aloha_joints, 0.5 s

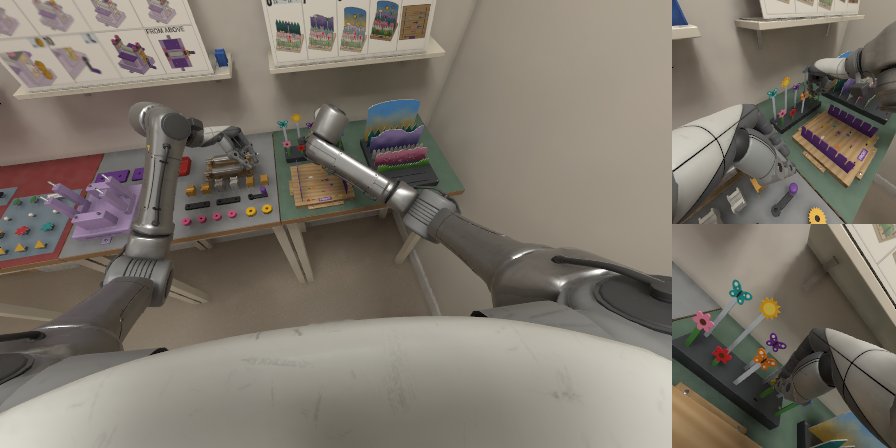R joints 45 12 -43 78 -5 -69 46, 789 -43 94, 31 -14 -94, 95 14 29, 0, tips 18 46 133, 18 57 135, 7 48 69, -11 45 61. L joints 30 27 -6 106 58 -90 26, 641 189 138, -25 -47 -85, -94 33 9, 3, tips 16 -36 135, 17 -64 135, 7 -47 81, -11 -44 72. Torso joints 758. Base. Camera 123 -6 620, 50 -5 -86, -11 -99 0
[0.518, 0.468, -0.108, 1.855, 1.015, -1.566, 0.455, 0.03, 0.016, -0.036, 0.135, 0.017, -0.064, 0.135, 0.007, -0.047, 0.081, -0.011, -0.044, 0.072, 0.793, 0.213, -0.754, 1.368, -0.083, -1.198, 0.809, 0.00, 0.018, 0.046, 0.133, 0.018, 0.057, 0.135, 0.007, 0.048, 0.069, -0.011, 0.045, 0.061, 0.758, 0.000, 0.000, 0.000]

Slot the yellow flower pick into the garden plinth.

[0.517, 0.467, -0.108, 1.854, 1.014, -1.565, 0.454, 0.04, 0.016, -0.036, 0.135, 0.017, -0.065, 0.136, 0.007, -0.047, 0.081, -0.011, -0.044, 0.072, 0.707, 0.245, -0.757, 1.691, -0.101, -1.465, 0.787, 0.00, 0.023, 0.084, 0.110, 0.027, 0.017, 0.108, 0.007, 0.048, 0.067, -0.011, 0.046, 0.060, 0.759, 0.000, 0.000, 0.000]
